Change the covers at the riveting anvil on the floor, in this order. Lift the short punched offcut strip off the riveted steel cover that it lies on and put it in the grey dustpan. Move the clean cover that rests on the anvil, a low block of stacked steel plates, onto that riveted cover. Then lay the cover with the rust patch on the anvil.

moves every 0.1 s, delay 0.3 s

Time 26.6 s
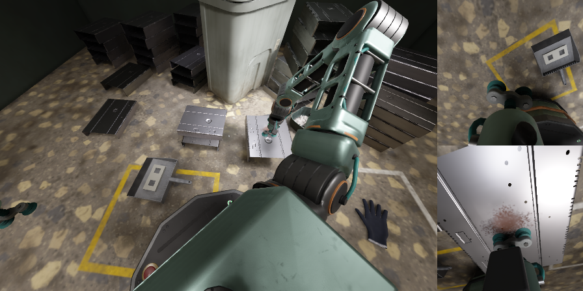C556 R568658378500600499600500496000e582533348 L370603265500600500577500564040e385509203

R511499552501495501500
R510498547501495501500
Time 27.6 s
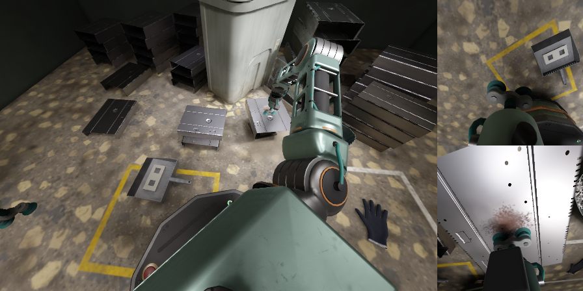C556 R577660418501600500600499510000e570553360 L370603265500600499577500564040e385509203

R499512500
R500519499
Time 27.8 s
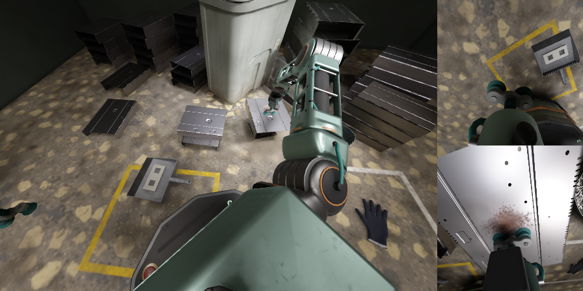C556 R577660418501600500600499510000e570553360 L370603265500600499577500564040e385509203

R500520499
R500519500
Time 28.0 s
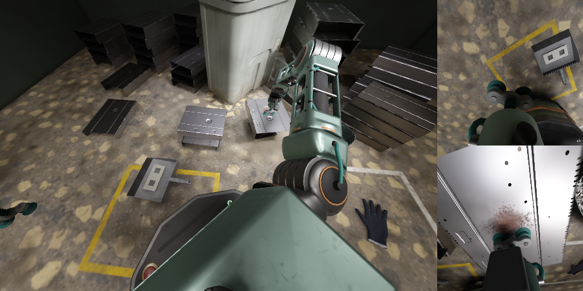C556 R577662419501600500600499510000e570554361 L370603265500600500577500564040e385509204

R500517500
R500514500500500502500
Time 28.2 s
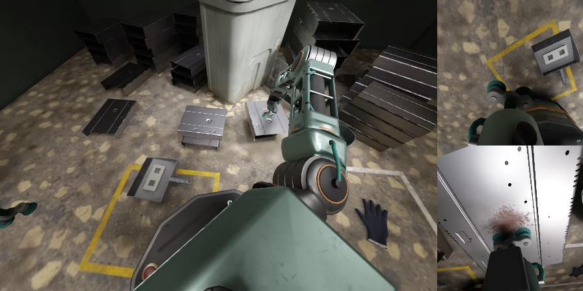C556 R577667418501600500600499509000e569557361 L370603265500600499577500564040e385509203

R500511500
R500507500
